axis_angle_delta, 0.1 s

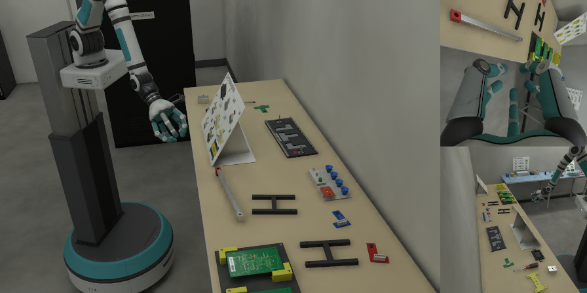R 571 -295 234, 65 -38 -66, -27 -93 26, 44, tips 0 -30 146, 29 -9 146, 18 25 146, -18 24 146, -29 -9 146. Base. Camera 1173 -1569 977, -28 82 -50, 95 30 -5

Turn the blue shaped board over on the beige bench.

position: 0.0 0.0 0.0; gripper: 4.5; thumb: 0.0 0.0 0.0; index: 0.0 0.0 0.0; middle: 0.0 0.0 0.0; ring: 0.0 0.1 0.0; little: 0.0 0.0 0.0
base: 3.2 -5.9 2.3
